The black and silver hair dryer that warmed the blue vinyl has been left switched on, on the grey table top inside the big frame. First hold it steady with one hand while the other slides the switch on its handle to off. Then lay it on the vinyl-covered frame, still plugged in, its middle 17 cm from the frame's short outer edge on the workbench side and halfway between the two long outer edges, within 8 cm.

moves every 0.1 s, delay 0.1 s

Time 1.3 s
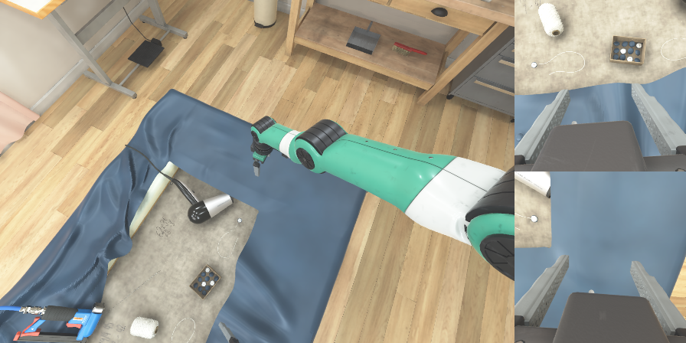C568 R507702338500600500546500589080e534597304 L469701197457588522546500589080e544620159 E437569

hold
E509500
E533500
E566500
E600500
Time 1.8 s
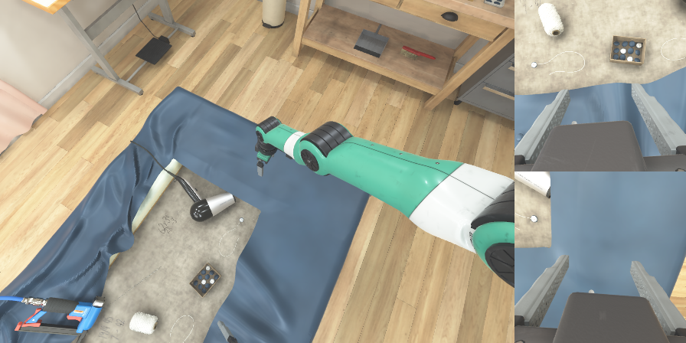C568 R514702338500600500551500586080e538597302 L466701200459588525551500586080e539620156 E441569

E626500
E638500
E634500
E615500
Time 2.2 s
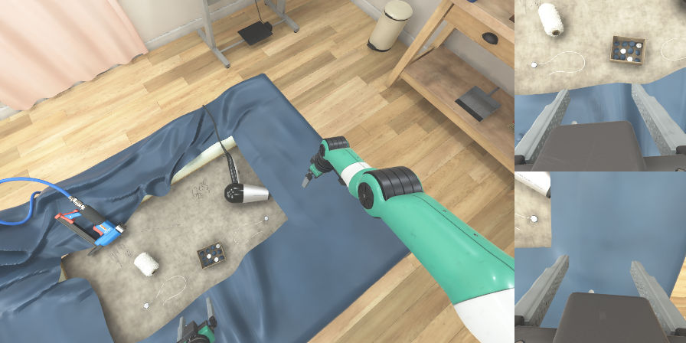C568 R561702319500600500586500550080e565597276 L453701221476588541587500550080e495620148 E470569

E582500
hold
hold
hold
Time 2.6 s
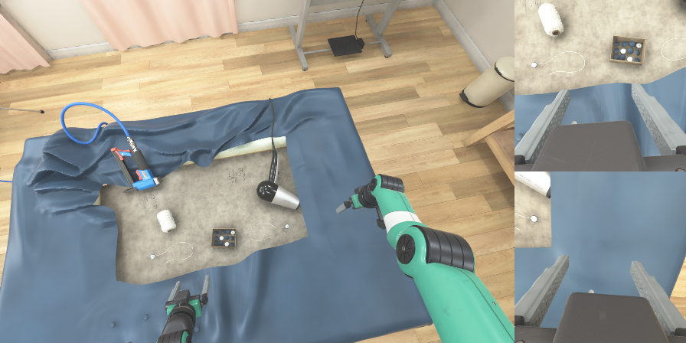C568 R585702294500600500598500518080e574597252 L450701239491588547598500518080e466620155 E489569

hold
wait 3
B500499497
B502495487
B504489472
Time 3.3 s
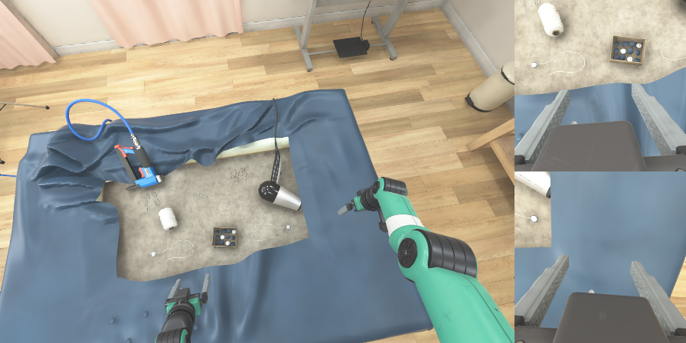C568 R586702293500600500599500517080e575597251 L450701239492588547599500517080e465620156 E490569

B504483457
B502478444
B502474433
B503471427
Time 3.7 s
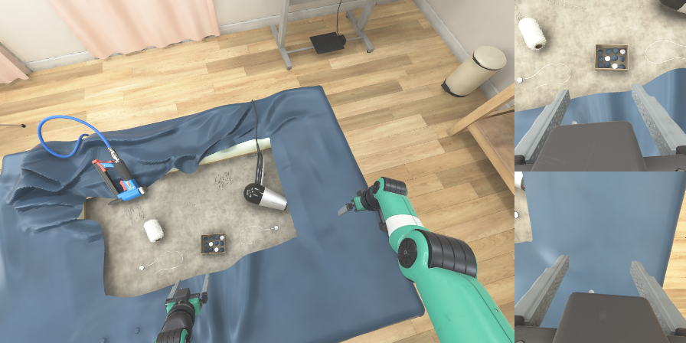C568 R586702293500600500599500517080e575597251 L450701239492588547599500517080e465620156 E490569

B505470425
B506470426
B507473431
B508477440
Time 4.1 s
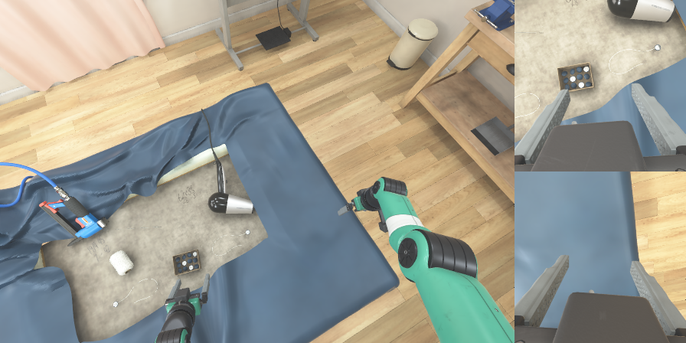C568 R586702293500600500599500517080e575597251 L450701239492588547599500517080e464620156 E490569

B507482452
B505487466
B502493482
hold
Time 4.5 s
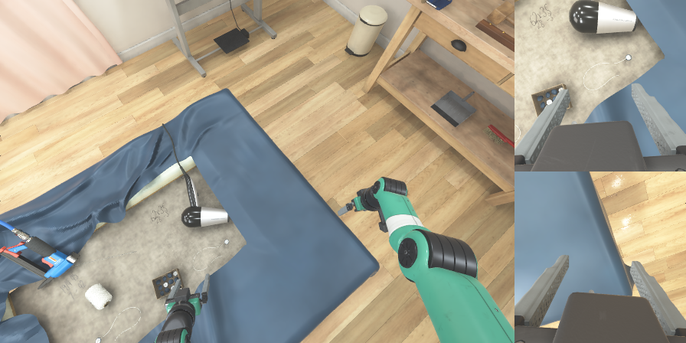C568 R586702293500600500599500517080e574597251 L450701239492588547599500517080e464620156 E490569

hold
hold
hold
R499500501 L500500501
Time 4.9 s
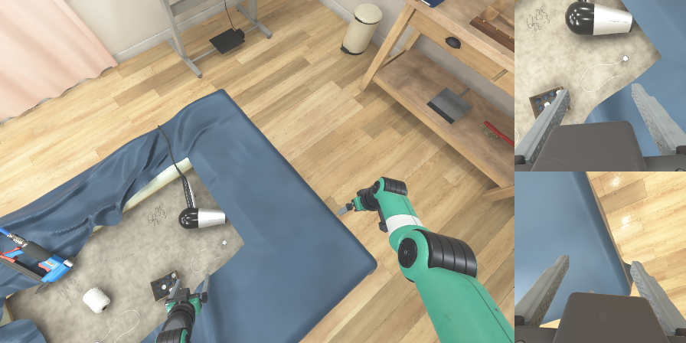C568 R586702293500600500599500517080e575597251 L450701239492588547599500517080e464620156 E490569

R494499506502497500500 L498499507
R486499513504493499500 L496499515501499500500
R474497524507487499500e482508496 L493497527502499500500
R463496530509483498500e476514492 L492496536503499500500
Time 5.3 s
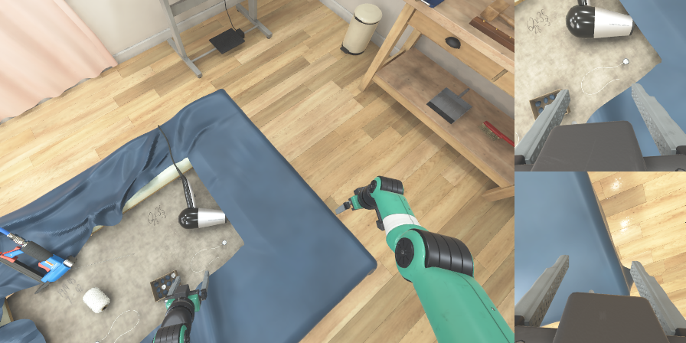C568 R583702296501600503598499522080e573597252 L450701242492587548599500517080e464621158 E490569

R454494532510481498500e473517488 L490494542503499500500
R451492531511480498500e473514489 L490493543503498500500
R448491528512480499500 L489491543503498500500
R446489524512480500500 L489489543503498500500
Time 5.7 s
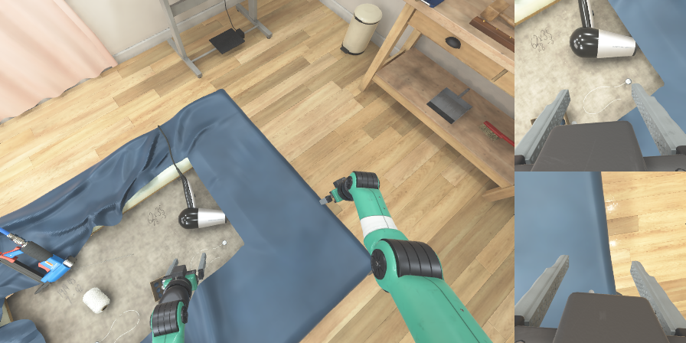C568 R568699307501599515590492543080e564602249 L446698257491586551598499519080e463623168 E490569

R444488520512480500500 L488487543503499500500
R443486518511480500500 L488486543503499500500
R442485514511480500500 L488485543504499500500
R440483511512480500500 L488483543504498500500
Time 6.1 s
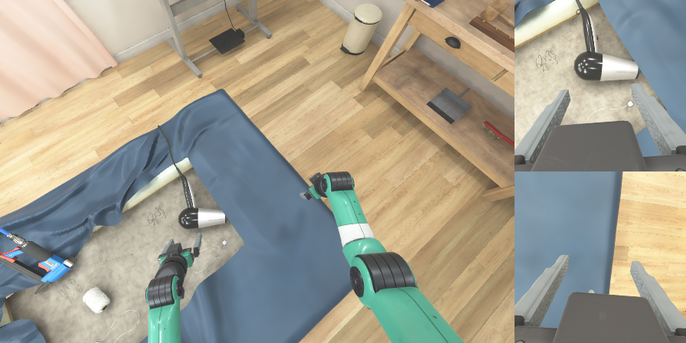C568 R548695314497596528577484562080e556607244 L442694272490584554598499521080e460624181 E490569

R439482506512480500500 L488481542
R438481502512480501500 L487480541503499500500
R438479499512480501500 L487478541503499500500
R438478494511480502500 L487477539504499500500
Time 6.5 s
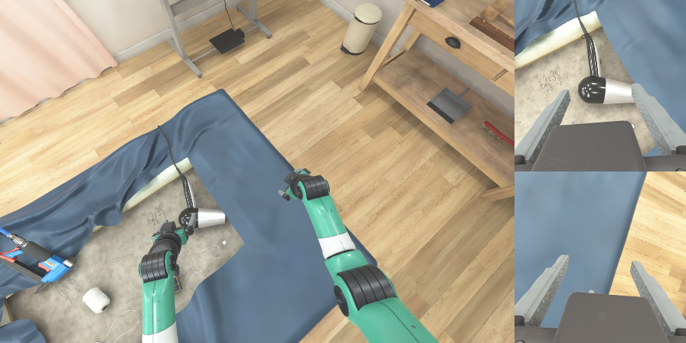C568 R527688316489591540560474576080e549611238 L438688287489581557597498522080e458622193 E490569

R439477490511480502500 L487475539503498500500
R439475487511480502500 L487474539503498500500
R440474482512480502500 L487473538503498500500
R441473479512481503500 L486471537504499500500
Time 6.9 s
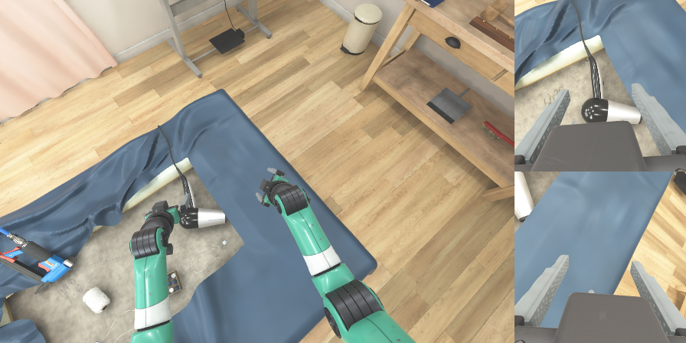C568 R505680313477585548541464584080e544614230 L434679301488579560597497524080e455619205 E490569

R443472474512481504500 L486470536504499500500
R444471471511481504500 L486468536503499500500
R446470467511481504500 L487467535503499500500
R449469465511481504500 L487466533503498500500
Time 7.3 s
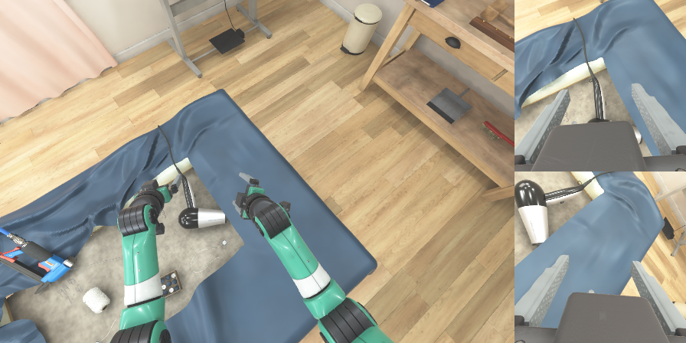C568 R485669304462576553522452585080e542617222 L429668314487577563597496525080e452614215 E490569

R455471465511482504500 L488468529503499501500
R463474468509485504500 L489472525503499501500
R472480474507489503500 L492478518
R481486481505492502500 L494484513502499500500
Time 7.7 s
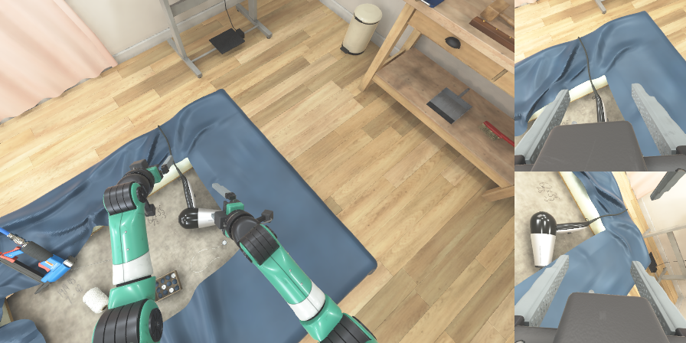C568 R469659292449568553507442581080e542619215 L425658324486574565596496526080e449608224 E490569

R489492489 L497491507
hold
R499499499500499501500
hold
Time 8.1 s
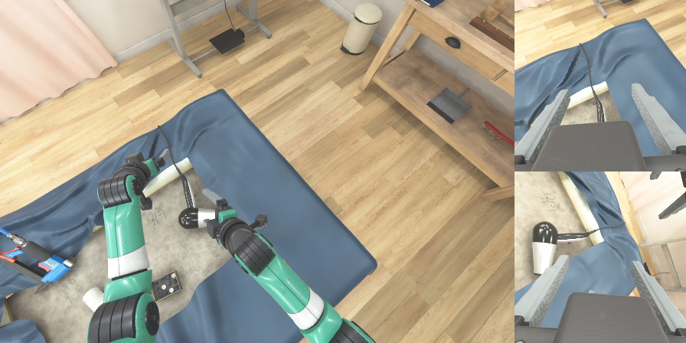C568 R465657288445565552504440580080e542620213 L423654327485574566596495527080e448605227 E490569

hold
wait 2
R500502500 L500502500
R500505500e499505501 L500506500e500505500
R500510500e499510501 L500510500e500510500
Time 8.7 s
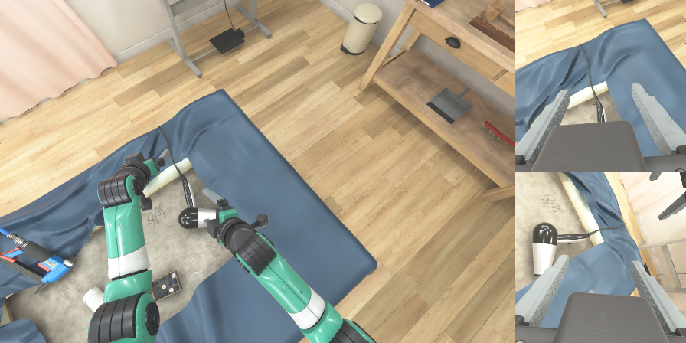C568 R465657288445565552504440580080e542620213 L423654327485573566596495527080e448605227 E490569

R500514500e499516501 L500515500e500516500
R500518500e500519501 L500518500e500519500
R500523500e500522500 L500523500e500522500
R500527500e500524500 L500526500e500524500
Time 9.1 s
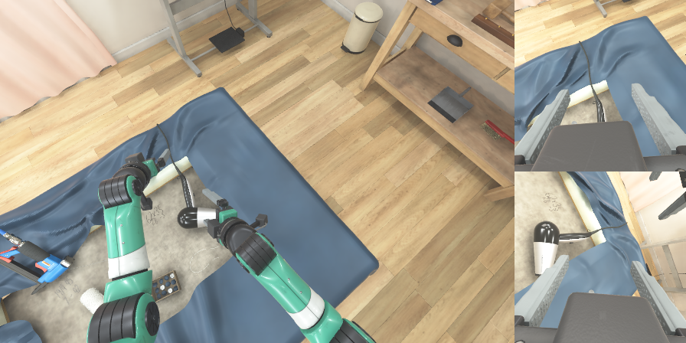C568 R465657288445565552504440580080e542620213 L423655327485574566596495527080e448605227 E490569

R500531500e500525500 L500531500e500525501
R500530500e500525500 L500530500e500525501
R500527500e500525500 L500527500e500525500
R500524500e500525500 L500524500e500525500
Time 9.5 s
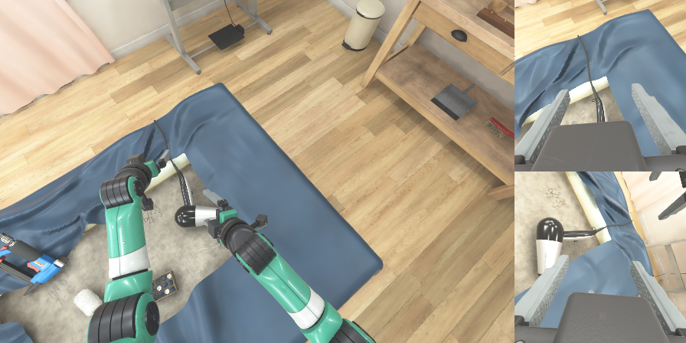C568 R465658288445565552504440580080e542620213 L423656327485574566596495527080e448605227 E490569

R500524500e500525500 L500524500e500525500
R500525500e500525500 L500525500e500525500
R500526500e500525500 L500526500e500525500
R500525500e500525500 L500525500e500525500
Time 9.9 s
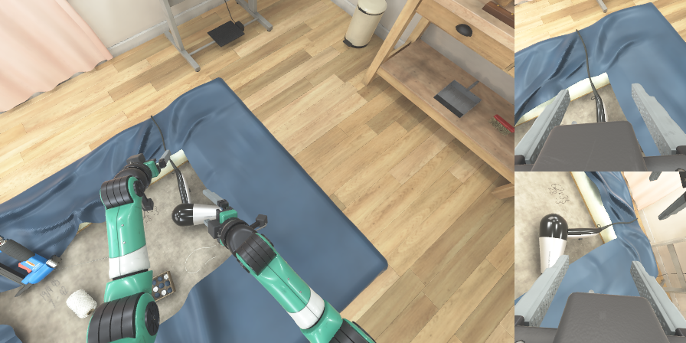C568 R465658288445565552504440580080e542620213 L423656327485574566596495527080e448605227 E490569

R500525500e500525500 L500525500e500525500
R500524500e500525500 L500524500e500525500
R500524500e500525500 L500524500e500525500
R500524500e500525500 L500524500e500525500
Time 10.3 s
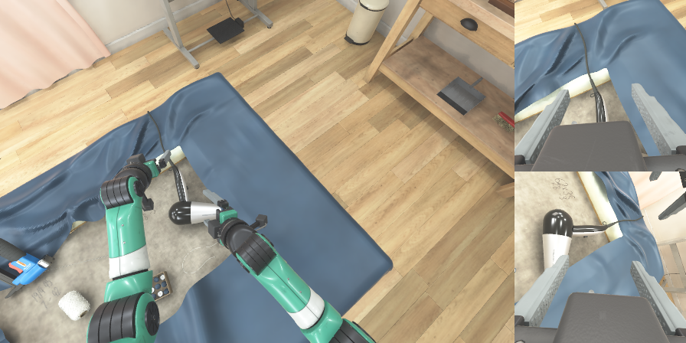C568 R465659288445565552504440580080e542620213 L423656327485573566596495527080e448605227 E490569

R500526500e500525500 L500526500e500525500
R500526500e500525500 L500526500e500525500
R500525500e500525500 L500525500e500525500
R500524500e500525500 L500524500e500525500
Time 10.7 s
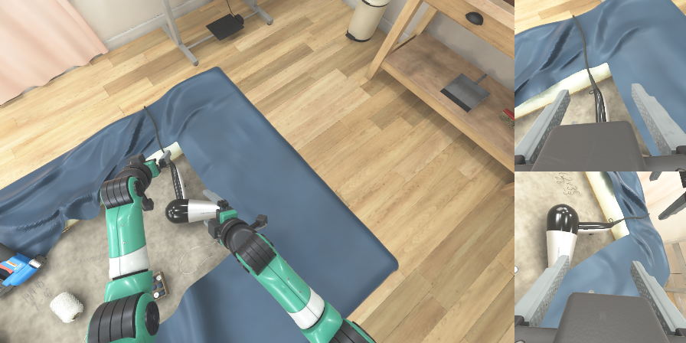C568 R465659288445565552504440580080e542620213 L423656327485574566596495527080e448605227 E490569

R500523500e500525500 L500524500e500525500
R500525500e500525500 L500525500e500525500
R500525500e500525500 L500525500e500525500
R500526500e500525500 L500526500e500525500
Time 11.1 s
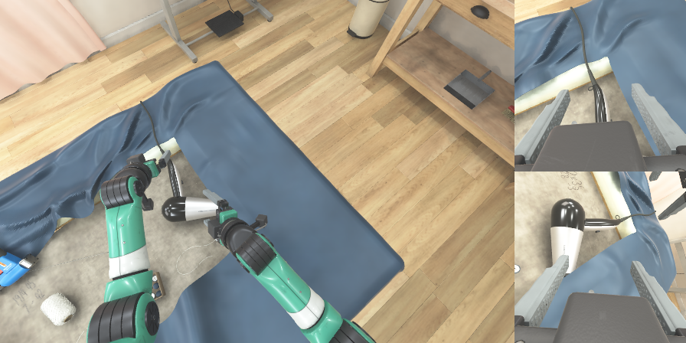C568 R465658288445565552504440580080e542620213 L423656327485573566596495527080e448605227 E490569

R500525500e500525500 L500525500e500525500
R500525500e500525500 L500525500e500525500
R500525500e500525500 L500525500e500525500
R500525500e500525500 L500525500e500525500
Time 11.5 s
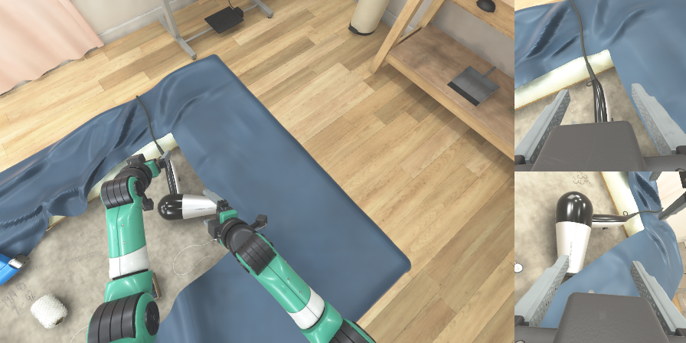C568 R465658288445565552504440580080e542620213 L423656327485573566596495527080e448605227 E490569

R500525500e500525500 L500524500e500525500
R500524500e500525500 L500523500e500525500
R500524500e500525500 L500524500e500525500
R500525500e500525500 L500525500e500525500
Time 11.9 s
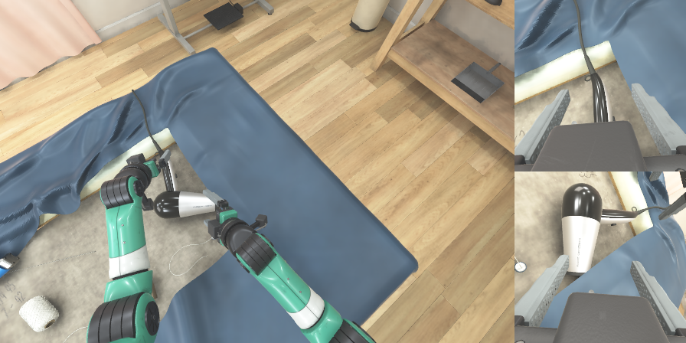C568 R465658288445565552504440580080e542620213 L423656327485573566596495527080e448605227 E490569

R500525500e500525500 L500526500e500525500
R500525500e500525500 L500525500e500525500
R500524500e500525500 L500524500e500525500
R500522500e500525501 L500522500e500525500
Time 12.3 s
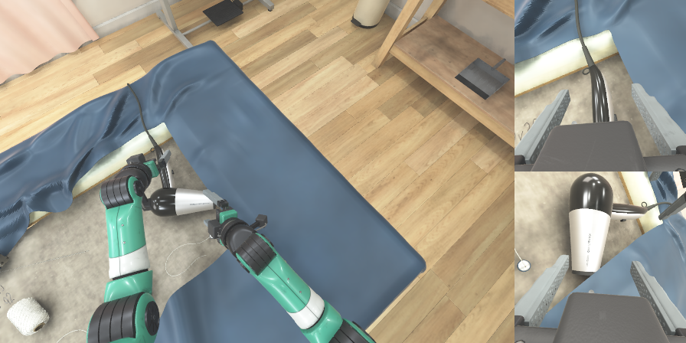C568 R465658288445565552504440580080e542620213 L423656327485573566596495527080e448605227 E490569

R500519500e499525501 L500519500e500525500
R500514500e499520501 L500515500e500520500
R500510501e500513501 L500510500e500513500
hold
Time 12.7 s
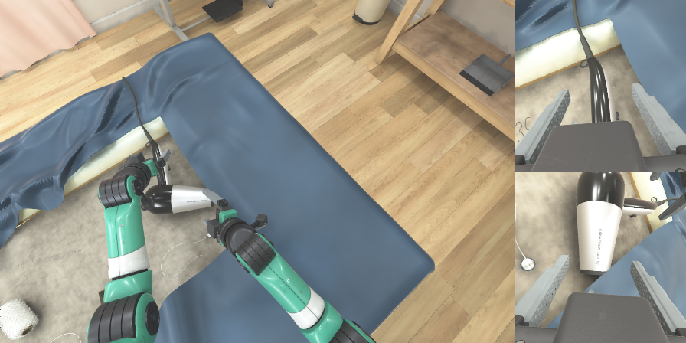C568 R465657288445565552504440580080e542620213 L423655327485574566596495527080e448605227 E490569

hold
hold
R493508505497502497500 L500508500499500500495
R486515510494504494500 L500514500499500499490
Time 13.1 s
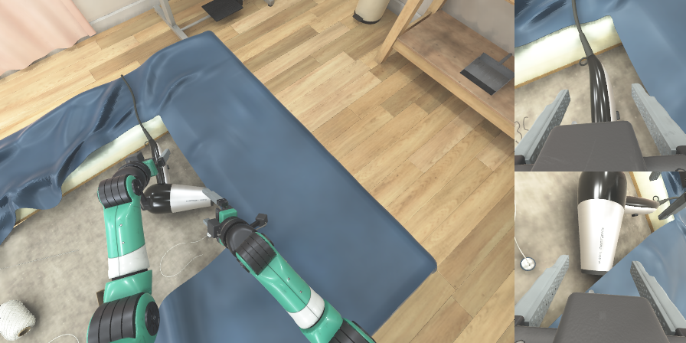C568 R465657289445565552504440580080e542620213 L423655327485574566596495527080e448605227 E490569

R480520515492505491500 L500519501
R480521516492504490500 L499519502499500499487
R483522516491504489500 L500519503
R485522515490504489500 L500518503498500500497
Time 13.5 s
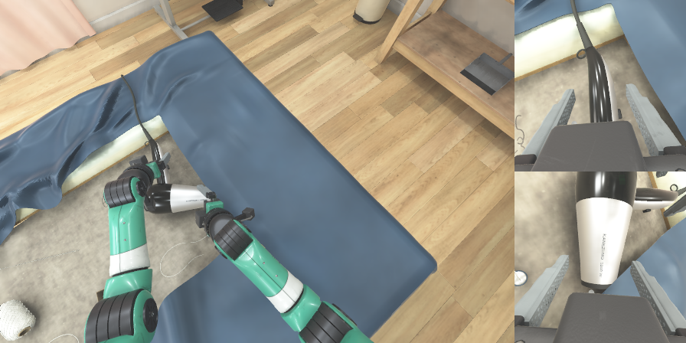C568 R459664294454575548502447585080e533614221 L423661327486575565596495527066e448604229 E490569

R488520513490504490500 L500516503
R491517509492503492500 L500513503
R495513506495501495500 L500510502499500499500
R497509503497501497500 L501507501
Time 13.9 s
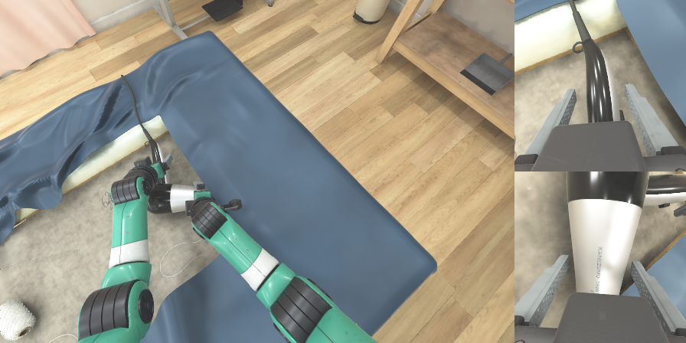C568 R455671298465584541501456590080e520602232 L423666328486576564596495527063e447600232 E490569

R499506501498500498500
hold
hold
R501500500500500500460 L500501499500500500474
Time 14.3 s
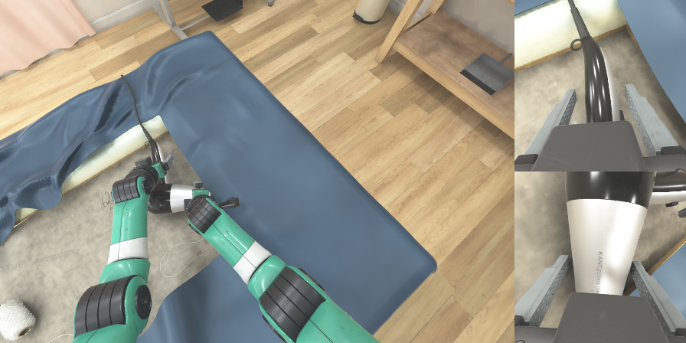C568 R454672299467586539500458591080e515595236 L424667329486576564596494527063e446598234 E490569

R500500500500500500460
R500500500500500500460
R500500500500500500460
R500500500500500500490
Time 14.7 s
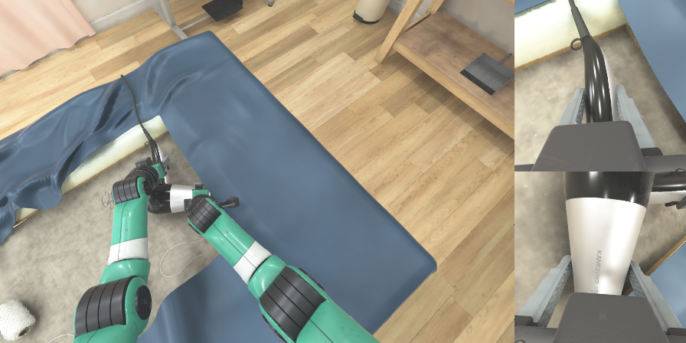C568 R454672299467586540500458591070e515595236 L424668328486576564596494527037e446599234 E490569

R500500500500500500490 L500500500
R500500500500500500490
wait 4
L501500496
L502501492
L503501489
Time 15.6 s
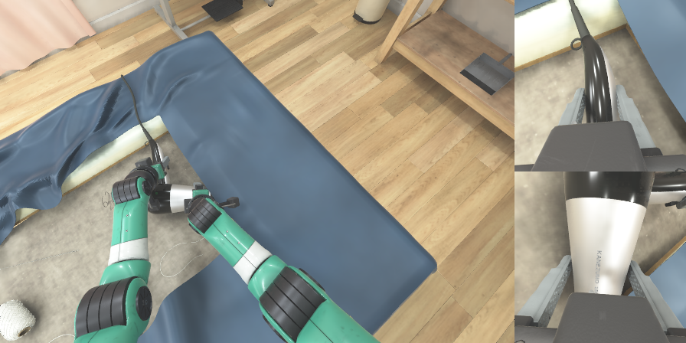C568 R454672299467586540500458591070e515595236 L424668328486576564596494527037e446599234 E490569

L503501489
L503501489
L503501489
L503501491
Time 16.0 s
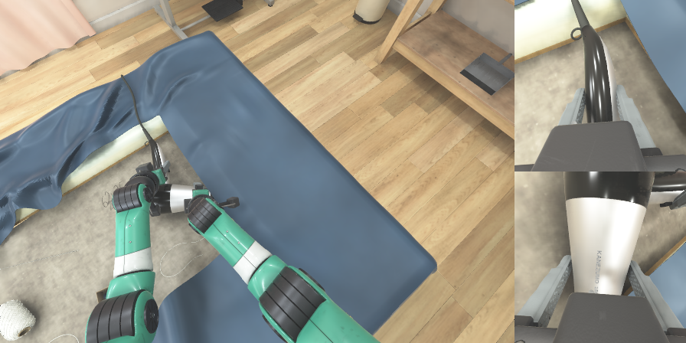C568 R454672299467586540500458591070e515595236 L425668324486576564596494527037e448604228 E490569

L502501493500500500463
L501501497
L501501499
hold
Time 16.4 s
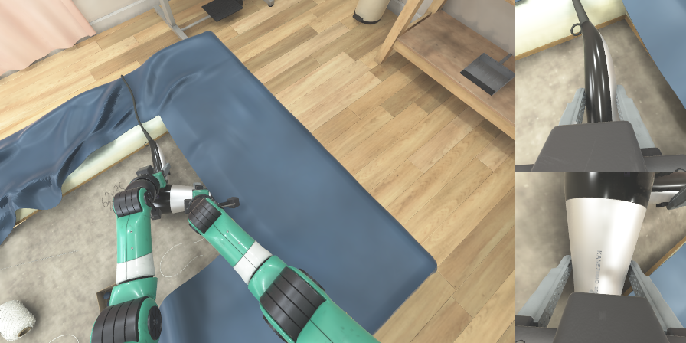C568 R454672299467586539500458591070e515595236 L425668322486576564596494528035e449607225 E490569

L501502500499501500500
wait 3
R500499500 L501500499
R500493500e500494500 L501494499e500492501
R500484500e500484500 L501485499e500483501
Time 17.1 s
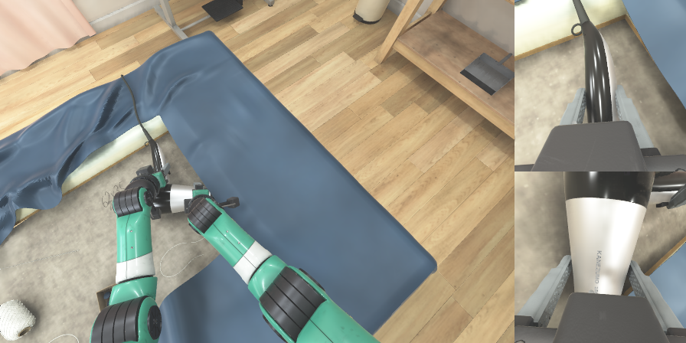C568 R454672299467586539500458591070e515595236 L425668322486576564596495528035e449607226 E490569

R500474501e501477499 L500475500e500475501
R499467501e503478497 L500467501e500474500
R499467501e503479497 L500468500e500474499
R500468500e503480497 L500470500e500475499
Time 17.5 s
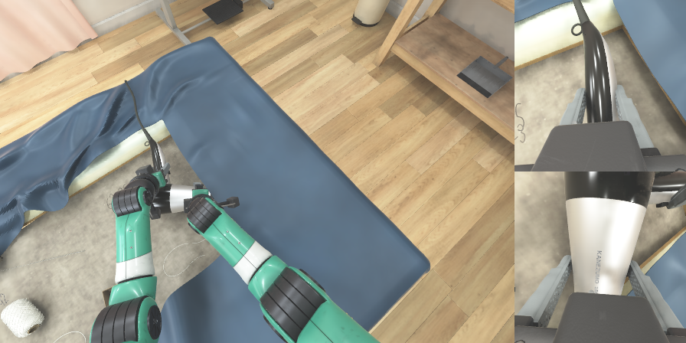C568 R454671299468586539500459591070e516597236 L425667322486576564596494527035e448608226 E490569

R500472501e502477499 L500474500e500475500
R499472501e502477499 L499473501e500475500
R499474501e501477499 L499475500e501475500
R499475501e501477499 L500476500e501475500
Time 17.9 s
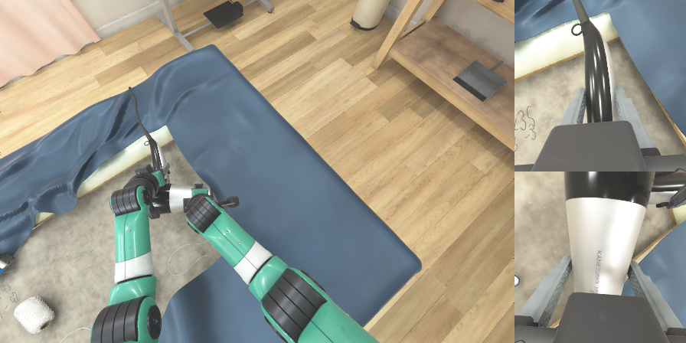C568 R454670299468586539500459591070e516598236 L425666322487576563596494527035e448608226 E490569

R499480501e499474501 L500480500e500475501
R499487501e497477502 L500488500e500481501
Re498487502
hold
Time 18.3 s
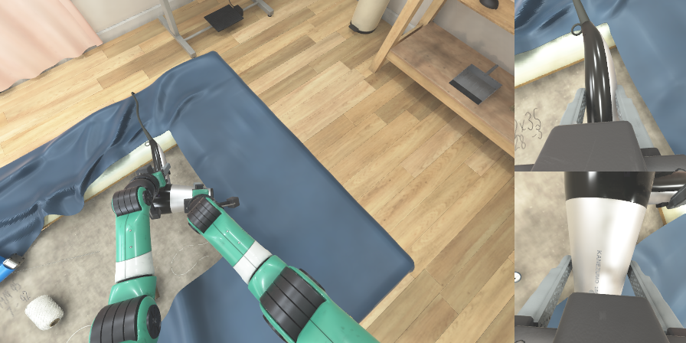C568 R454672299468586539500459591070e515596236 L425668322487576563596494527035e448607226 E490569

hold
R499498501502500501500
hold
L500499500500500502500
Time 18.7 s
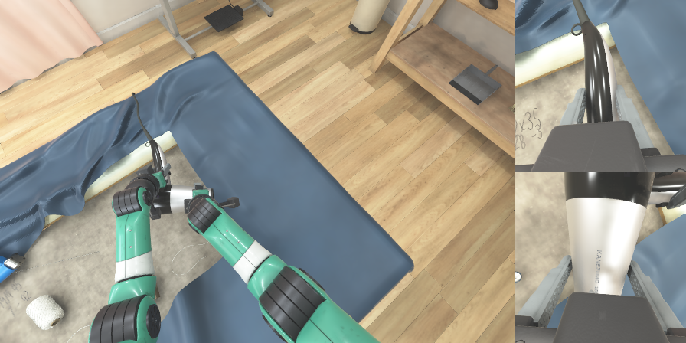C568 R454672299468586539500459591070e515595236 L425668322487576563596494527035e448606226 E490569

hold
R499499501502500501500 B500500493
L499500500500500502500 B500500479
B500500462
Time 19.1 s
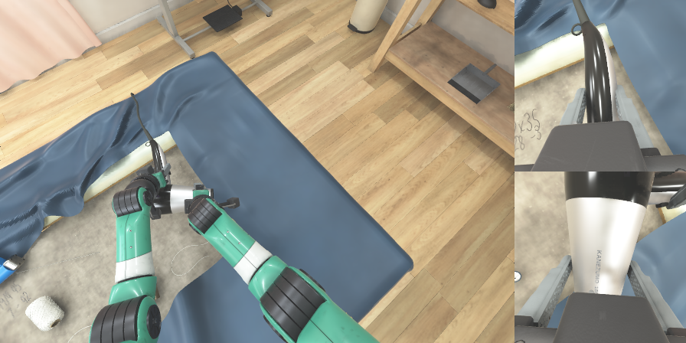C568 R454672298467586539500459591070e515596236 L425668322487576564596494527035e448606226 E490569

B500500447
B500500435
B500500430
B500500430
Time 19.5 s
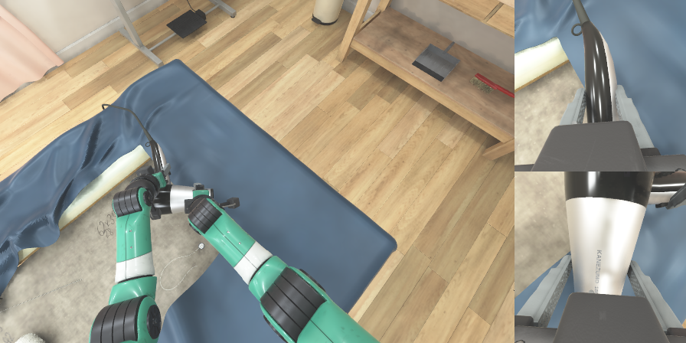C568 R454672299467586539500459591070e514596236 L425668322487576563596494527035e447607224 E490569

B500500436
B500500445
L500499500499501502500 B500500460
B500500478
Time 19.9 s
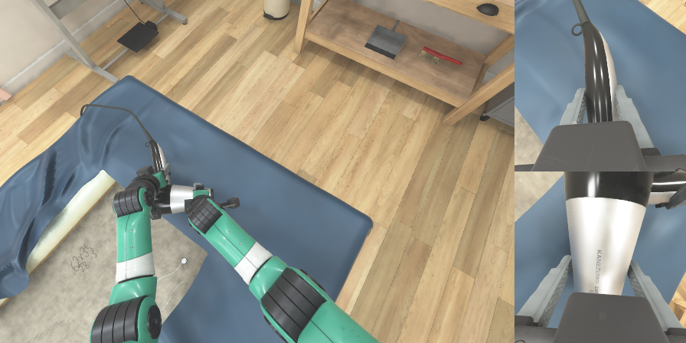C568 R454672299467586539500458591070e515596236 L425668322486576564596494527035e448607225 E490569

hold
L499500500
hold
hold
